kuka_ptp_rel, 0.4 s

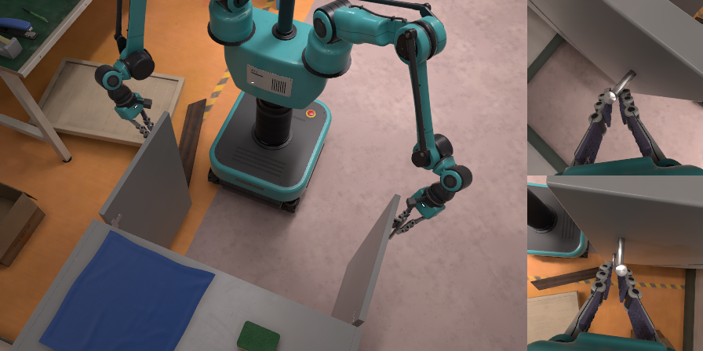R joints 27 50 162 23 99 72, 465 -291 690, 5 41 -91, 99 -13 -1, 12. L joints 54 60 144 25 92 89, 464 589 687, 32 -27 -91, -61 -79 2, 11. Torso joints 60. Camera 1132 345 1988, -45 -15 -88, -37 93 3

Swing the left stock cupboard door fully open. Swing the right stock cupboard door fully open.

R: PTP_REL {A1 5.56, A2 2.07, A3 -3.75, A4 1.45, A5 -0.69, A6 2.71}
R: GRIP(0.2)
L: PTP_REL {A1 2.01, A2 6.54, A3 -9.04, A4 0.75, A5 1.28, A6 -2.74}
L: GRIP(0.0)
